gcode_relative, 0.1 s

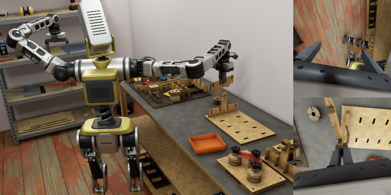R 110 -657 1063, 1 0 -100, -76 -65 -1, 8. L 318 316 1221, 0 0 -100, 0 -100 0, 110. Base. Camera -1530 -288 1713, 91 4 -41, 2 -100 -6

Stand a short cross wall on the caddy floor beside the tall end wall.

T1 G91 G1 X-20.9 Y-9.1 Z-3.8 A0.0 B0.4 C-4.5 S0.5
